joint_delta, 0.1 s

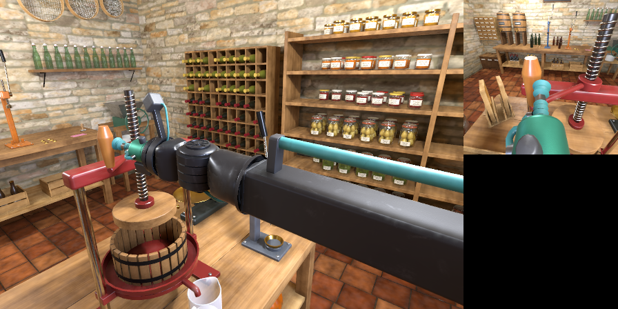R joints -46 94 261 264 87 -7 79, 865 872 1267, 60 80 6, 77 -60 24, 40. Torso joints 688. Camera 355 717 1403, 94 -12 -32, -14 -99 -2

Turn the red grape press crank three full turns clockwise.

R479493521521524540475500
